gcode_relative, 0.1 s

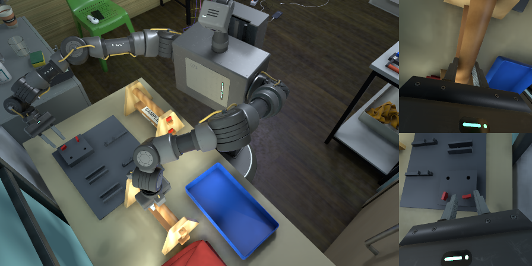R 653 -394 883, -3 67 -74, 100 4 0, 38. L 613 132 920, -1 0 -100, -98 18 1, 32. Base. Camera 810 467 1880, -45 -34 -83, -60 80 0

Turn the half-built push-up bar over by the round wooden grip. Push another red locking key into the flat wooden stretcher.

T1 G91 G1 X-0.5 Y0.1 Z-2.5
T2 G91 G1 X0.0 Y0.0 Z3.5 A0.0 B0.0 C0.0 S22.9
